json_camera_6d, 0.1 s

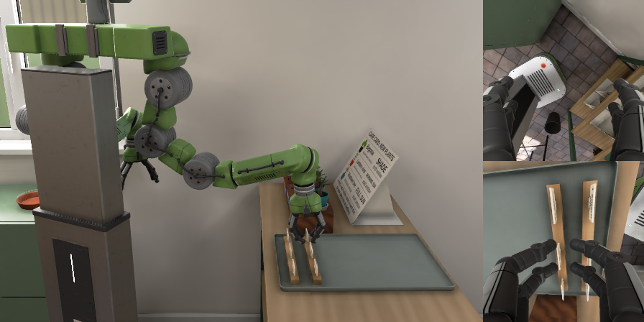R 199 228 1505, 11 92 37, -99 8 8, 16, tips 18 -16 146, 18 16 146, -18 16 146, -18 -16 145. L -408 83 1951, 1 95 31, 82 -18 54, 126, tips 18 74 147, 18 -74 147, -18 -74 147, -18 74 147. Base. Camera 797, -1 -95 -31
{"right": {"position": [0.199, 0.228, 1.505], "rotation": [-0.043, 0.376, -0.926, -0.993, 0.083, 0.079], "gripper": 0.016, "thumb": [0.018, -0.016, 0.146], "index": [0.018, 0.016, 0.146], "middle": [-0.018, 0.016, 0.146], "ring": [-0.018, -0.016, 0.145]}, "left": {"position": [-0.408, 0.083, 1.951], "rotation": [-0.570, -0.249, 0.783, 0.821, -0.184, 0.540], "gripper": 0.126, "thumb": [0.018, 0.074, 0.147], "index": [0.018, -0.074, 0.147], "middle": [-0.018, -0.074, 0.147], "ring": [-0.018, 0.074, 0.147]}, "base": [0.000, 0.000, 0.000]}

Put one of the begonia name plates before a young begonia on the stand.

{"right": {"position": [0.214, 0.250, 1.475], "rotation": [-0.025, 0.332, -0.943, -0.992, 0.110, 0.065], "gripper": 0.017, "thumb": [0.018, -0.016, 0.147], "index": [0.018, 0.016, 0.146], "middle": [-0.018, 0.016, 0.146], "ring": [-0.018, -0.016, 0.146]}, "left": {"position": [-0.408, 0.084, 1.951], "rotation": [-0.570, -0.249, 0.783, 0.821, -0.184, 0.540], "gripper": 0.126, "thumb": [0.018, 0.074, 0.147], "index": [0.018, -0.074, 0.147], "middle": [-0.018, -0.074, 0.147], "ring": [-0.018, 0.074, 0.147]}, "base": [0.000, 0.000, 0.000]}
